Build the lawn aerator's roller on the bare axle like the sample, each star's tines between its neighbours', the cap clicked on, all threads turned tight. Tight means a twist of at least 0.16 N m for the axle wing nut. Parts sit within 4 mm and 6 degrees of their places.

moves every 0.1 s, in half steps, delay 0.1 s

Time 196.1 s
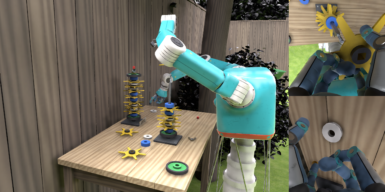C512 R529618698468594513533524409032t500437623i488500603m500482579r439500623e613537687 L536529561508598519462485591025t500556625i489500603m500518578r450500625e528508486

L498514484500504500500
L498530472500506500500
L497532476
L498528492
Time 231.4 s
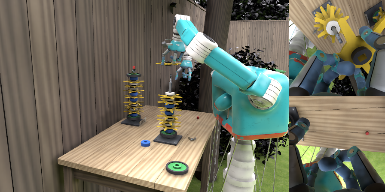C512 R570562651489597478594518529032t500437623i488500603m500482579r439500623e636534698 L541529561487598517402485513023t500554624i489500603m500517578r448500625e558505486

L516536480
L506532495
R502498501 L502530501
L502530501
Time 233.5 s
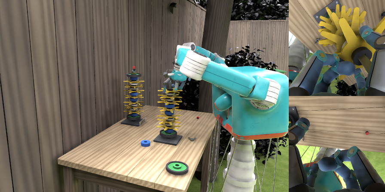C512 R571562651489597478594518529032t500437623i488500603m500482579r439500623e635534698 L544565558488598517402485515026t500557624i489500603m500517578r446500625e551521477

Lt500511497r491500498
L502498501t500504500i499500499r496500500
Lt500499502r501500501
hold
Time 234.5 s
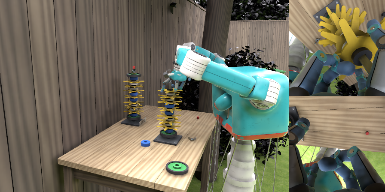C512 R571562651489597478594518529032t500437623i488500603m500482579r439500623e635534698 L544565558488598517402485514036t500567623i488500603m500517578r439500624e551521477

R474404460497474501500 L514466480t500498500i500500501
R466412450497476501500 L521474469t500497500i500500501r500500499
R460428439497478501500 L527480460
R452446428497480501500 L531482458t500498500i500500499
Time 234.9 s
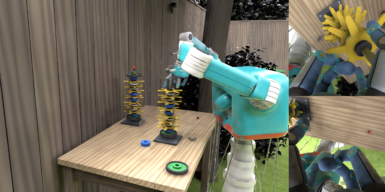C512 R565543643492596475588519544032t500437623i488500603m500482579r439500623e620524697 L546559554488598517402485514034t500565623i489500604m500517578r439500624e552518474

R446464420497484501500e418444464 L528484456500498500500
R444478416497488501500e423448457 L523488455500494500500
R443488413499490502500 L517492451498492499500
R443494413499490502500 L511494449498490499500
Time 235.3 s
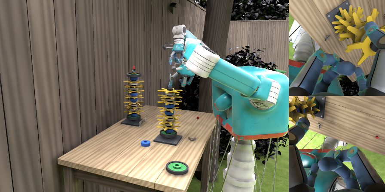C512 R553535626496596472581519555032t500437623i488500603m500482579r439500623e602511689 L552556545487598517402485512033t500563623i489500603m500517578r439500623e555516464

R442498412497490501500 L504498447500486500500
R442498415497492501500 L500500447500484500500
R442498415499492502500e432474432 L497502447500482500500
R443496413499490502500 L496502449500482500500
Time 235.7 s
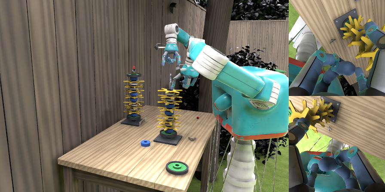C512 R540534606498596471577520561032t500437623i488500603m500482579r439500623e584505676 L553556533486598516401485503032t500563623i489500603m500517578r439500623e559516454

R443496413499490502500 L496502449500484500500
R442498415497492501500 L496502449499484502500
R442500415497492501500 L496502449501482503500
R443502413499492502500 L496502449502482501500
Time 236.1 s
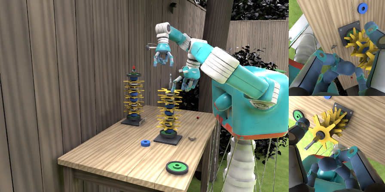C512 R526534587500595470572520566032t500437623i488500603m500482579r439500623e570501658 L552557522483598514402485489032t500563623i489500603m500517578r439500623e565517443

R445512414499490502500 L496502449500482500500
R446528420497488501500 L496502449500482500500
R452550431497490501500e463528426 L496502449500484500500
R461568440497490501500e469534443 L496502449499484502500
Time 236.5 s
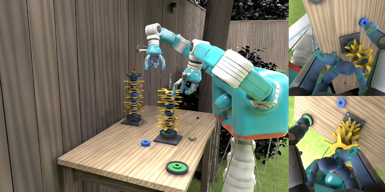C512 R514538568503595469567521571032t500437623i488500603m500482579r439500623e558504638 L550558510481597512404484475032t500563623i489500603m500517578r439500623e572519434

R472582456497488501500 L496502449499482502500
R480592472497490501500 L496502449500482500500
R490598483499492502500 L496502449500482500500
R495600489499492502500 L496502449500482500500e542502470
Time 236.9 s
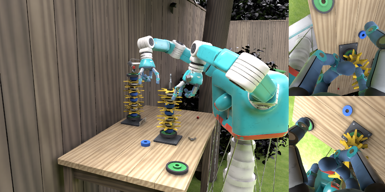C512 R506557558505595468561522576032t500437623i488500603m500482579r439500623e551513629 L549559499479597509408484463032t500563623i489500603m500517578r439500623e580521426

R497602493497492501500 L496500449499484502500e542500473
R497604493497490501500 L496502449499484502500e543502476
R497600493499490502500 L496504449500482500500
R496602495500492500500 L494502448500482500500
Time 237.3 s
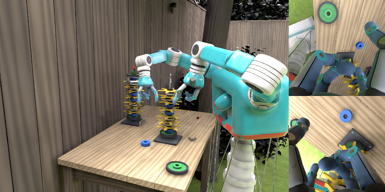C512 R505580556507594468555523580032t500437623i488500603m500482579r439500623e547525629 L547560487478597506414483452032t500563623i489500603m500517578r439500623e590521419

R496600495498492499500 L496500449499482502500
R497602493498492499500 L496502449499482502500
R497602493499492502500 L497502447500482500500
R496594495499492502500 L497502452500484500500
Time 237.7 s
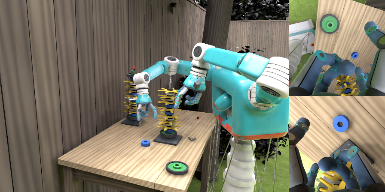C512 R504603554510594468550523583032t500437623i488500603m500482579r439500623e544538627 L546561476477597503422483440032t500563623i489500603m500517578r439500623e598523415

R499556497 L498500472
R501516498
L503496499
hold
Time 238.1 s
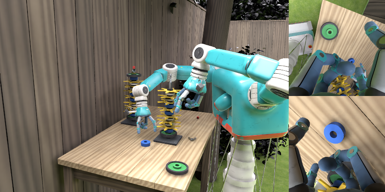C512 R504617554511594468547524585032t500437623i488500603m500482579r439500623e543547625 L545562469476597502426483434032t500563623i489500603m500517578r439500623e603523413

R500502500
R498532503
R495566504
R496574502498500499500
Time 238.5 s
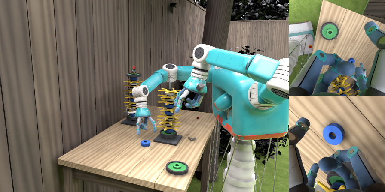C512 R503620554510594468547524585032t500437623i488500603m500482579r439500623e543549624 L545562469476597502426483435032t500563623i489500603m500517578r439500623e603523413

R499560502
R502532501
hold
hold
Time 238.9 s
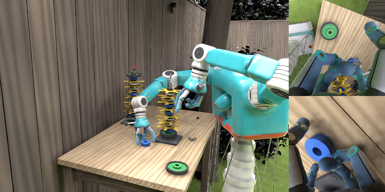C512 R503633554511594467547524585032t500437623i488500603m500482579r439500623e543558622 L545562469476597502426483435032t500563623i489500603m500517578r439500623e603523413

hold
Rt500516501r511500501
hold
Rt500515500r511500501
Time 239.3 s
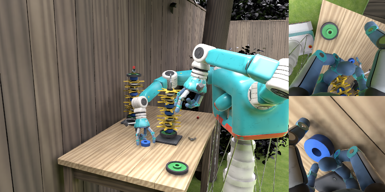C512 R503633554511594467547524585029t500440624i488500603m500482579r440500623e543558622 L545562469476597502426483435032t500563623i489500603m500517578r439500623e603523413

Rt500510499r511500500
Rr511500500
Rt500504499r511500499
Rr510500499
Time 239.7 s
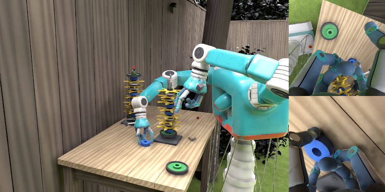C512 R503633554511594467547524585012t500457624i488500603m500482579r455500624e543558622 L545562469476597502426483435032t500563623i489500603m500517578r439500623e603523413

Rr509500499
Rt500502500r509500499
Rt500505499r509500499
Rt500507499r509500499
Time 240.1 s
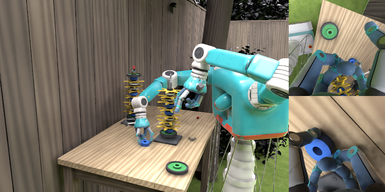C512 R503633554511594467547524585012t500457623i488500603m500482579r462500623e543558622 L545562469476597502426483435032t500563623i489500603m500517578r439500623e603523413

Rt500509498
R500490500t500511498e499488497 L501500503
R502452501t500512498 L495512511500506500500
R503410499 L488528518499516497500
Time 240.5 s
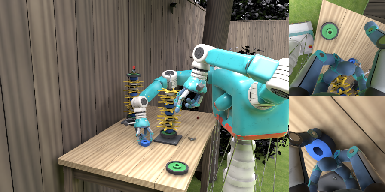C512 R503633554511594467547524585011t500458623i488500603m500482579r463500624e543557622 L545562469476597502426483435032t500563623i489500603m500517578r439500623e603523413

R503392499 L485534521499518497500
R503390499 L485534521499518497500
R503390502 L489536519499520497500
R503392502 L492536516499520497500
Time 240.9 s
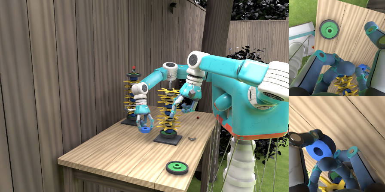C512 R503612554511594467547524585009t500460623i488500603m500482579r461500624e543543625 L542570473479598504418485444032t500563623i489500603m500517578r439500623e597526415

R504392501 L494536515501518498500
R504390501 L494538513500518500500
R504392501 L498538511498518499500
R503392502 L500538507499520497500
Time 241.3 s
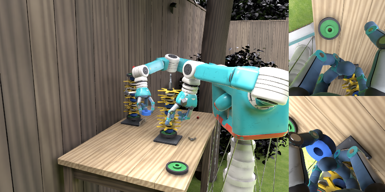C512 R503588555511594467547524585009t500460623i488500603m500482579r461500624e545531627 L540578477481598507411486457032t500563623i489500603m500517578r439500623e593529415

R504392501 L502540504499520497500
R504392501502500501500 L505542503498518499500
R506392502 L508542503498518499500e496510499
R511392505 L508542498499518497500
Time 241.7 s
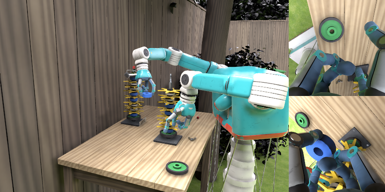C512 R504565555511594467547524585009t500460623i488500603m500482579r461500624e548521625 L540588478484598508405487471032t500563623i489500603m500517578r439500623e591533415

R524396511 L511544495498518496500
R535402519e527448511 L514546493498518496500
R552414530 L516544491498520499500
R567428536 L520544489498518499500
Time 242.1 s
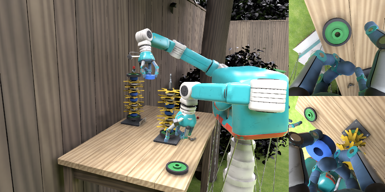C512 R508542557510594467547524585009t500460623i488500603m500482579r461500624e553510624 L542599477488599509402490485032t500563623i489500603m500517578r439500623e590536415

R579448544 L521546487498518499500
R587468550 L521546483498518499500
R593484551 L523546484498518499500
R590494549 L522542486498516499500
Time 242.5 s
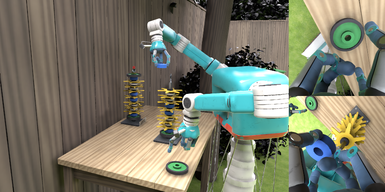C512 R525531566510594467547524585009t500460623i488500603m500482579r461500624e560502640 L546609474490599509400490499032t500563623i489500603m500517578r439500623e593539413

R553498529 L514524490498508499500
R518498510
L501500498500500500500
hold
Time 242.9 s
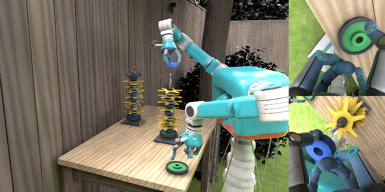C512 R537530573510594467547524585008t500461623i488500603m500482579r461500624e566501651 L549615472492599509401491506032t500563623i489500603m500517578r439500623e594541412

R503498499 L502496501t500501502r499500501
Lt500504500r493500499
Lt500505500r493500499
Lt500508498r492500498
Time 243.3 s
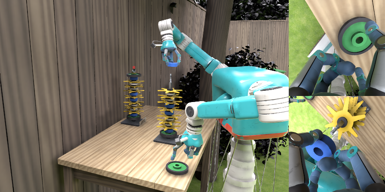C512 R537530573511594467547524585008t500461623i488500603m500482579r461500624e566501651 L549615472492599509401491506034t500565624i489500603m500517578r437500624e595541412

Lr493500498
Lt500507498
Lt500506498r495500499
Lt500505498
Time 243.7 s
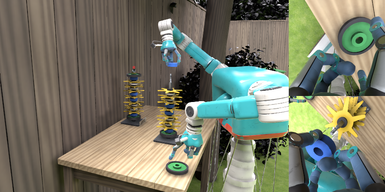C512 R537530573511594467547524585008t500461623i488500603m500482579r461500624e566501651 L549615472492599509401491506042t500573622i489500603m500517578r429500622e594541412

Lt500505498r497500499
Lt500504499r496500499
Lt500504499
Lt500504498r497500499
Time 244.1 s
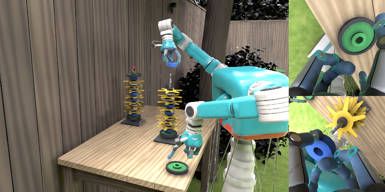C512 R537530573511594467547524585008t500461623i488500603m500482579r461500624e565501651 L549615472492599509401491506049t500580620i489500603m500517578r424500621e594541412

Lt500506497r497500499
R500500500 Lr497500499
R495512497 Lt500503499r497500499
R490524493 Lt500499500r497500499
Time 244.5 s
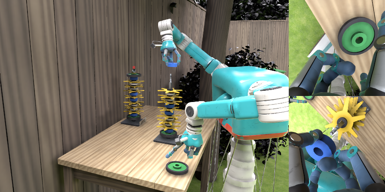C512 R536531573511594467547524585008t500461623i488500603m500482579r461500624e565501651 L549615472492599509401491506055t500586617i489500603m500517578r420500619e594541412

R492530494e494506501 Lt500498501
R498530499
R503530499 Lt500501500
R502532501
